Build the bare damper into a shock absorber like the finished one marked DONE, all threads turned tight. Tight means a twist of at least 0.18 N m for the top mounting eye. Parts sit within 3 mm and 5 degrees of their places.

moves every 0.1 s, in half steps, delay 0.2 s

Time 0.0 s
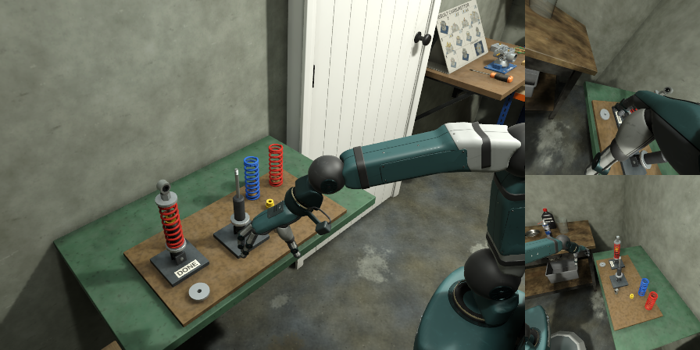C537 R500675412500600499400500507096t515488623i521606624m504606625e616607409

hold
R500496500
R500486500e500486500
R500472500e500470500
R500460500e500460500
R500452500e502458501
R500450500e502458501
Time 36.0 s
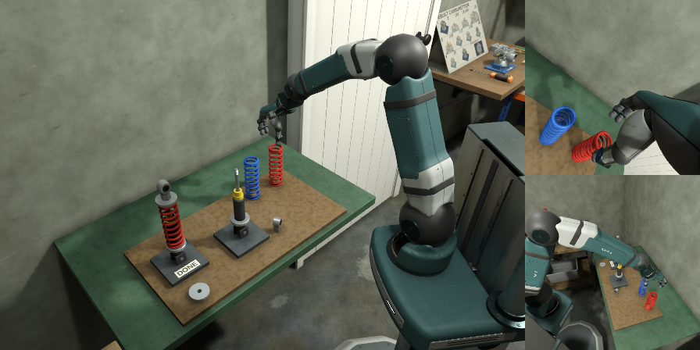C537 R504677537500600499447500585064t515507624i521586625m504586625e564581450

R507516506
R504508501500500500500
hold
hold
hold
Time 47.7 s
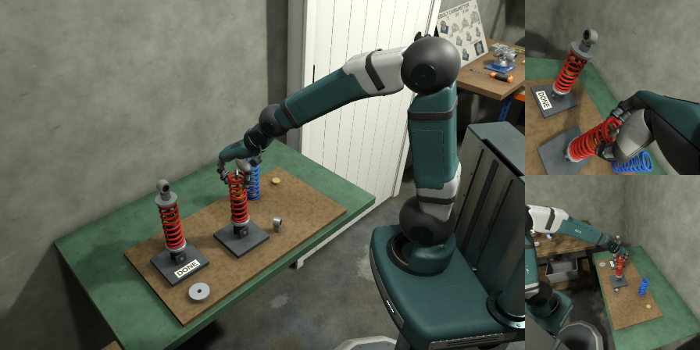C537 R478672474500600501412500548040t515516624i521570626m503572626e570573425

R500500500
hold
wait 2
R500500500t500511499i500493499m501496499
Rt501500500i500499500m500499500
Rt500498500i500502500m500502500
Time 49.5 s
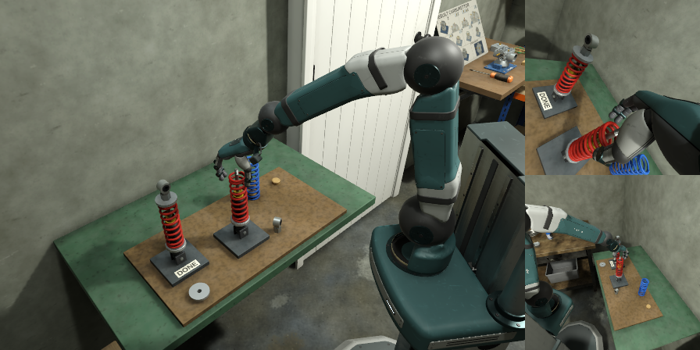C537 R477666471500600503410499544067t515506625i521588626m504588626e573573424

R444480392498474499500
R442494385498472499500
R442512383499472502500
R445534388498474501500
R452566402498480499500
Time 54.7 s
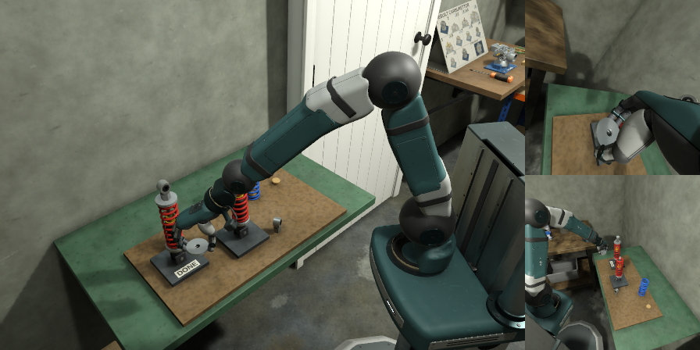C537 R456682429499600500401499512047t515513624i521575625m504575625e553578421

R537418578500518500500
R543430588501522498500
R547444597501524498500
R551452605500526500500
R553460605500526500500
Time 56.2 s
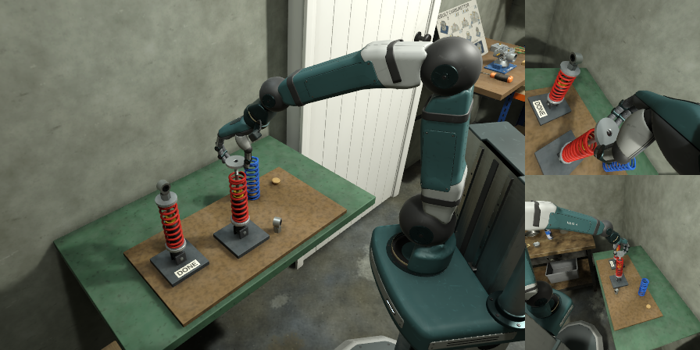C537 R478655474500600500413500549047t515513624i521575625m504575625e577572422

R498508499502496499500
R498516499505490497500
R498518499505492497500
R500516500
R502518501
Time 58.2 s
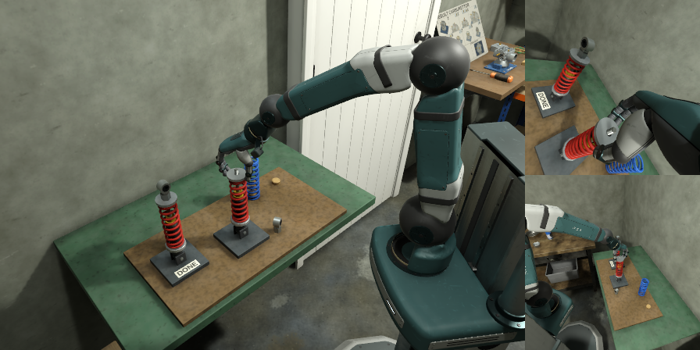C537 R478666474501600503411500545049t516512624i521577626m504576625e573573424

Rt500499500m500505500
Rt499501500
hold
hold
R502472501494506498500t500503500i500499500m500499500
R505444503485518496500t500507500i500497500m500498500
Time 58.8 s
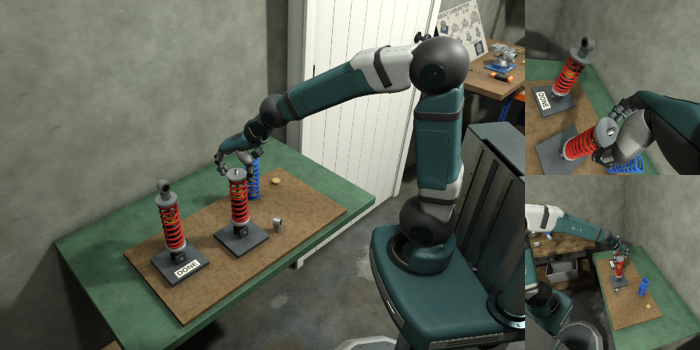C537 R478666474501600503411500545061t515508624i521584626m504585625e573573424

R519440513469544494500t500502500i500499500m500499500
R537458524456566488500t500507500i500496500m500497500
R555510533454576486500t500502500i500498500m500499500
R569562537460574487500t500499500i500500499m500499500
R573588538468570487500i500501500
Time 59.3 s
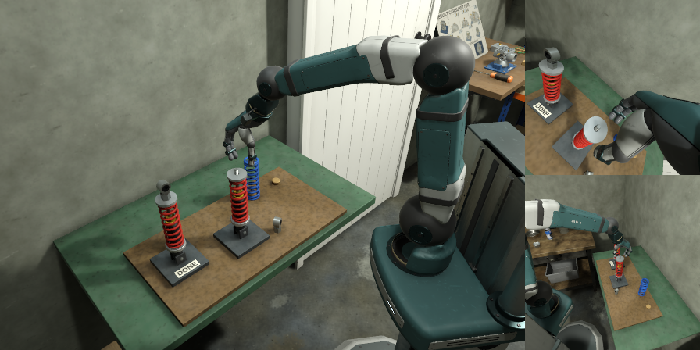C537 R486657477503596471440525576051t515515625i521581626m504582626e574573425

R571594536472564488500i500501500
R564600533474562489500
R556604530476562488500
R546608523477560486500
R533608515479554486500
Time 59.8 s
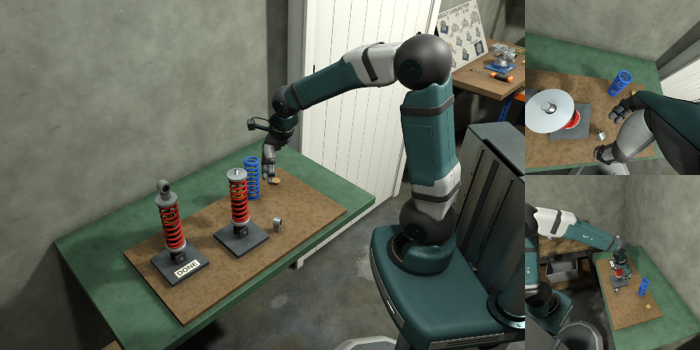C537 R501679484489586450492549587055t515512625i521582626m504582626e569574432

R518590509485540488500
R509566505492526492500
R504536501497512497500
R501514498
R500504500
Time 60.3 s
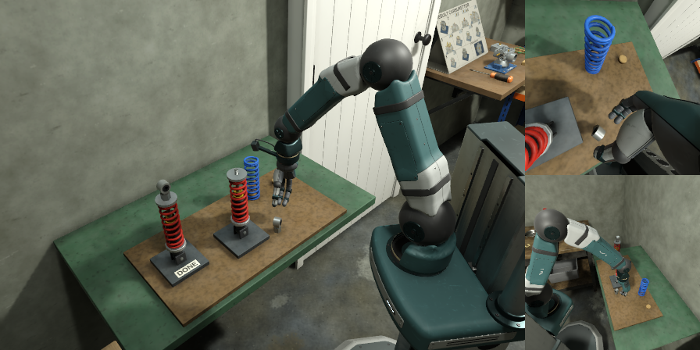C537 R507703486477580444531560574055t515512625i521582626m504582626e557582447

R500502500
hold
hold
R500500500
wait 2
R497518495t500505500i500495500m500495500
R495534488500498500500
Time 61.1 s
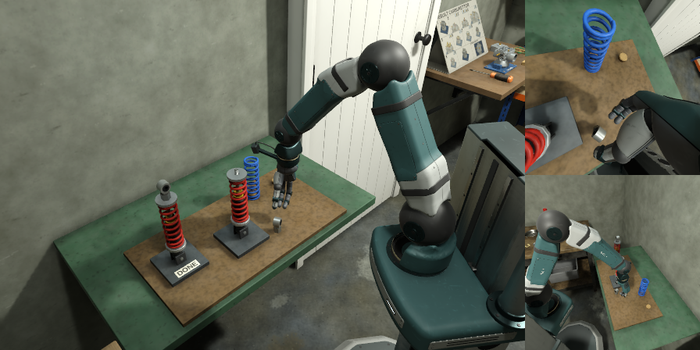C537 R507704486477580444530560574055t515512625i521582626m504582626e557582447

R495540486500496500500t500505500i500495500m500495500
R495538486500496500500t500504500i500495500m500495500
R497536487500496500500t500504500i500495500m500495500
R497532489t500504500i500494500m500495500
R498518493500498500500t500504500i500494500m500494500
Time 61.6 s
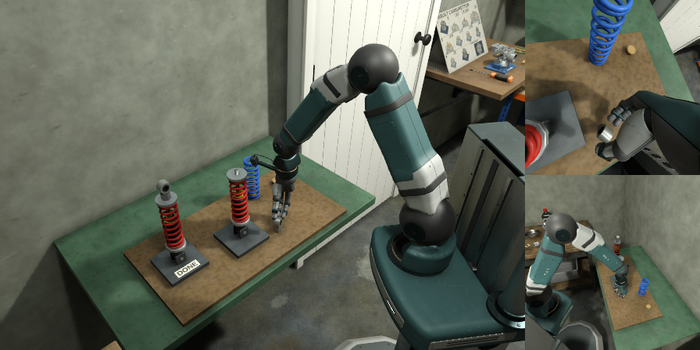C537 R506714483479580444528560575040t515519625i521574626m504574626e551586451

Rt500505500i500494500m500494500
Rt500505500i500494500m500494500
Rt500505500i500494500m500494500
Rt500505500i500494500m500494500
Rt500502499i500498499m500499499
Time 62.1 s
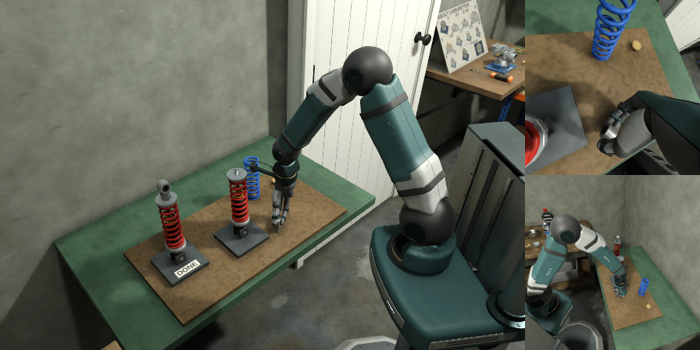C537 R506716482479580443527560575026t515525625i521565626m504566626e550587451

Rt500508498i500496498m500499498
Rt501513496i499493497m500497498
Rt501511498i499493498m500497499
hold
Rt501509498
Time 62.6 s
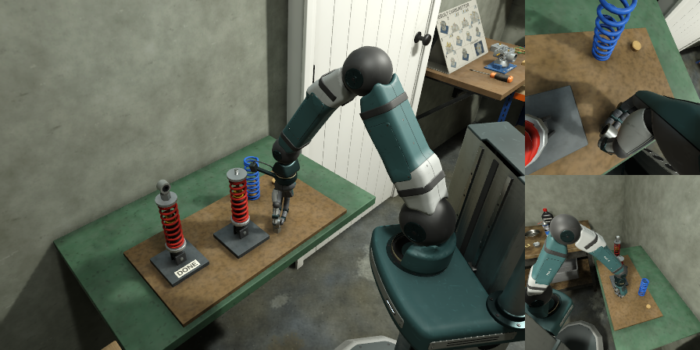C537 R506716482479580443527560575022t515527624i521564625m504565625e550587451

hold
R499496502500498500500
R499472502500490500500
R498442501500478500500
R492410498500458500500
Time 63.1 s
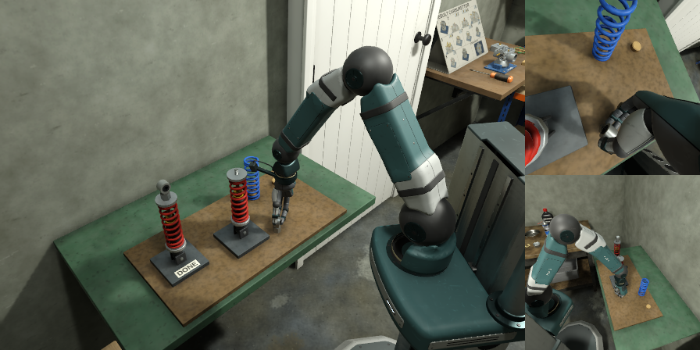C537 R506715482480580443526560575022t515527624i521564625m504565625e550586451

R486388496500440500500t501510498i500491498m500496499
R482378497500432500500t501512497i500490497
R478376496500428500500t501513497m500495498
R475378493500426500500
R470380490499426498500
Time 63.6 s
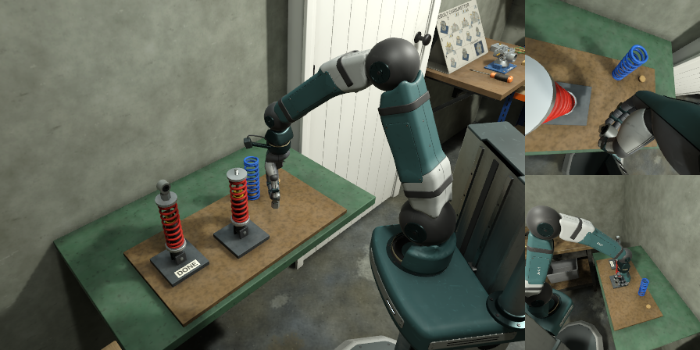C537 R503684482513580442481560578022t515527624i521564625m504565625e561578439

R466380487499424498500
R467382485500424500500
R467382485500424500500
R465382484501424498500
R465382482501422498500
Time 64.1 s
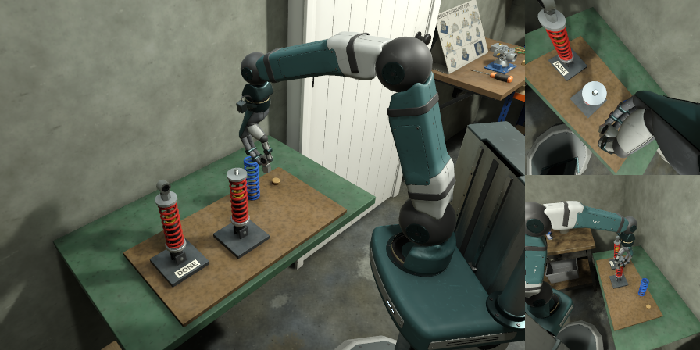C537 R496651479549580466435560547022t515527624i521564625m504564625e562576434

R466386481501418498500
R468392481501408498500
R468404481501398498500
R472432480501396498500
R478462482501396498500
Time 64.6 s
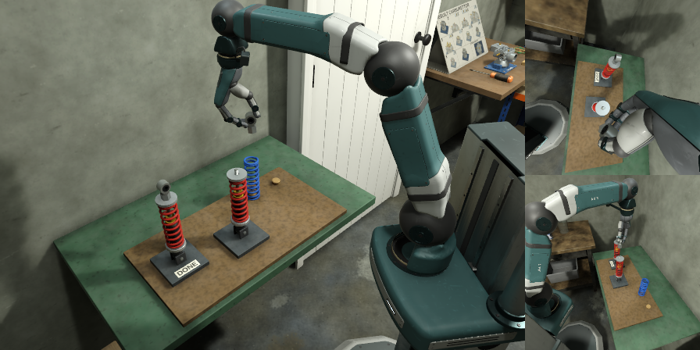C537 R487621476558580514422560482022t515527624i521564625m504564625e555579434

R483494485501396498500
R487522488501400498500
R492552490500402500500
R498578493500404500500
R501598496500408500500
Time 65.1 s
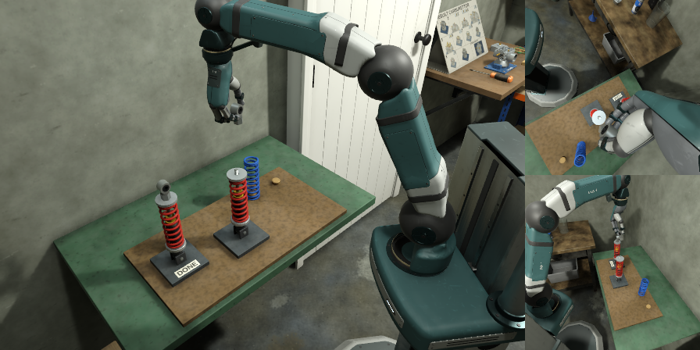C537 R481620473527580554464560429022t515527624i521564625m504564625e553579432

R501608498500418500500
R502594499500440500500
R504568499500460500500
R502538501500480500500
R500516500500494500500
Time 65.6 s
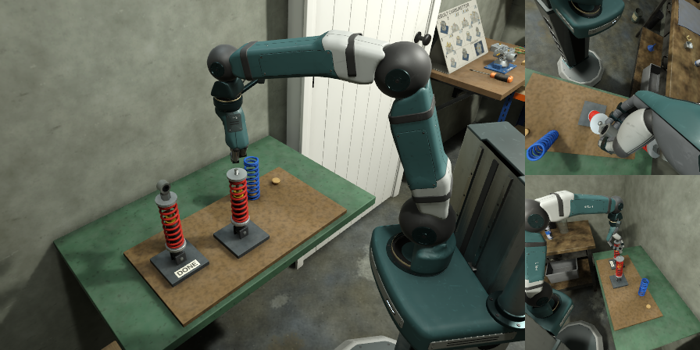C537 R480645473484580558521560423022t515527624i521564625m504564625e560576428

R500506500
hold
hold
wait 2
R498506499497500495500
R498512499496502491500
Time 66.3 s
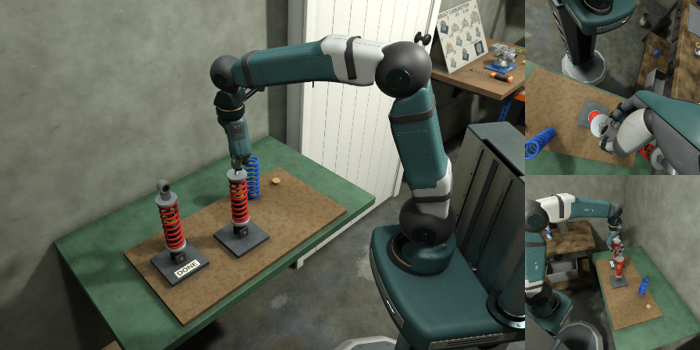C537 R480649473481580557525560424022t515527624i521564625m504564625e560576428

R496514501
R498514499499502498500
R501514498
R500514500
hold
